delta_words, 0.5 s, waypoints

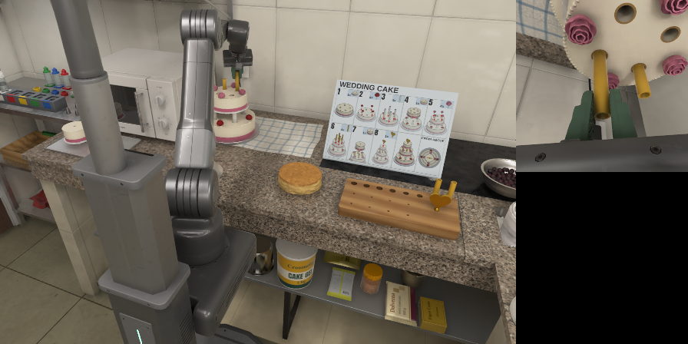R -89 498 1502, -9 86 50, -99 -1 -16, 15. Base. Camera 743, 0 54 84, 100 1 0

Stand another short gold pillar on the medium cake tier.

R down 35 near 1 tipaway 0 close 4 B500500500
